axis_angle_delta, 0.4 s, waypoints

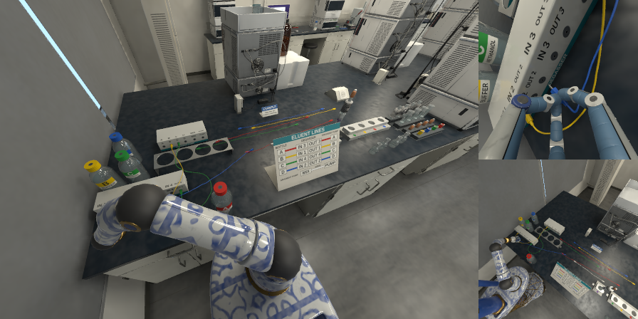R 476 463 56, 68 -4 -74, -73 3 -68, 0, tips 0 -3 139, 10 2 143, -10 2 143. Base. Camera 13 124 795, 62 -23 -75, -35 -94 0

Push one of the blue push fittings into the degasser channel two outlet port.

position: 1.4 0.2 -0.5; rotation: 0.87 -0.34 -0.36 0.6; gripper: 2.1; thumb: 0.0 1.2 -0.8; index: -3.0 -1.3 -2.6; middle: 3.0 -1.3 -2.6
base: 0.0 0.0 0.0
